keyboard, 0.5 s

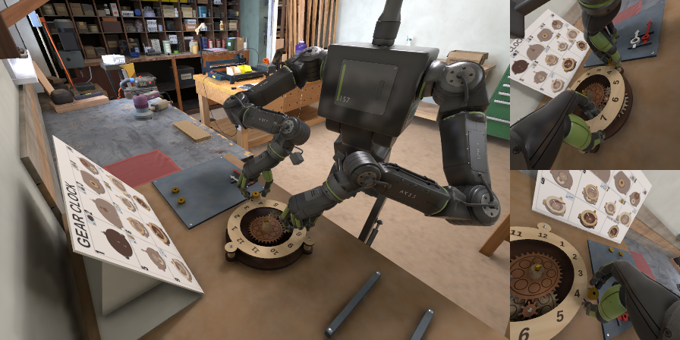R 11 454 567, 0 100 0, -99 0 -12, 33, tips 15 23 124, 24 71 125, 6 71 125, -10 40 66, -22 39 60. L 127 467 449, -2 100 0, 100 2 -5, 26, tips 15 -27 124, 24 -67 125, 6 -68 125, -10 -43 56, -22 -42 51. Base. Camera 1362, 1 54 84, 100 -2 0

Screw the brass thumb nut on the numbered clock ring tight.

R> f1 w1 q42 x1 L> x15
